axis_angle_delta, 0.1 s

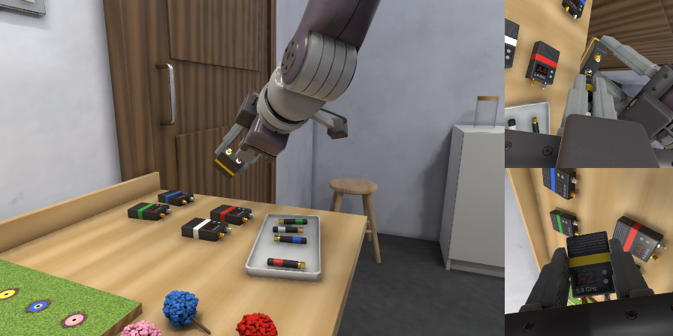R 636 -58 110, 60 27 -75, -73 -22 -65, 44. L 579 -3 138, 64 -55 -53, -1 -70 72, 9. Camera 350 485 228, 40 -89 -22, -91 -41 -1

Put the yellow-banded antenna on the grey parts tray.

right position: 0.0 0.1 0.0; rotation: 0.56 -0.63 0.54 0.2; gripper: 3.4
left position: 0.0 0.0 0.0; rotation: -0.64 0.56 0.52 25.2; gripper: 0.0
